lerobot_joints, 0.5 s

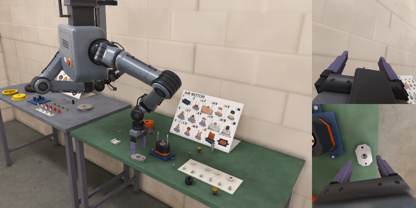R joints 64 67 -123 132 -47 -43 25, 178 -287 915, 0 -1 -100, -90 -44 1, 72. L joints -52 -6 1 138 -7 35 -4, 328 233 1246, 86 0 51, 0 -100 0, 94. Torso joints 587. Base. Camera -401 -1396 1640, 49 80 -35, 85 -52 2
{"right_j1.pos": 64.0, "right_j2.pos": 66.7, "right_j3.pos": -123.2, "right_j4.pos": 131.6, "right_j5.pos": -47.0, "right_j6.pos": -43.0, "right_j7.pos": 24.8, "right_grip.pos": 76, "left_j1.pos": -52.2, "left_j2.pos": -6.1, "left_j3.pos": 1.1, "left_j4.pos": 138.0, "left_j5.pos": -7.4, "left_j6.pos": 34.9, "left_j7.pos": -4.1, "left_grip.pos": 100, "t1.pos": 586.9, "forward.pos": 0.0, "left.pos": 0.0, "turn_left.pos": 0.0}

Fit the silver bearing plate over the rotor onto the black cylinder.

{"right_j1.pos": 60.2, "right_j2.pos": 65.0, "right_j3.pos": -123.8, "right_j4.pos": 127.0, "right_j5.pos": -40.0, "right_j6.pos": -43.0, "right_j7.pos": 18.5, "right_grip.pos": 76, "left_j1.pos": -52.2, "left_j2.pos": -6.1, "left_j3.pos": 1.1, "left_j4.pos": 138.0, "left_j5.pos": -7.4, "left_j6.pos": 34.9, "left_j7.pos": -4.0, "left_grip.pos": 100, "t1.pos": 586.9, "forward.pos": 0.1, "left.pos": 0.0, "turn_left.pos": 0.0}
